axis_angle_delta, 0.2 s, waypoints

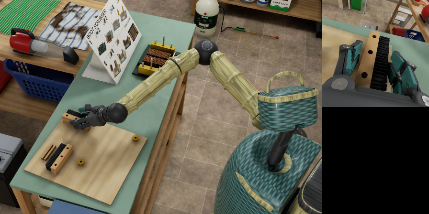R 855 189 47, 79 26 -56, 31 -95 0, 66. Camera -99 867 1417, 40 -53 -75, -76 -64 5

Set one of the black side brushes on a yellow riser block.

position: 0.0 -0.1 -0.1; gripper: 1.1
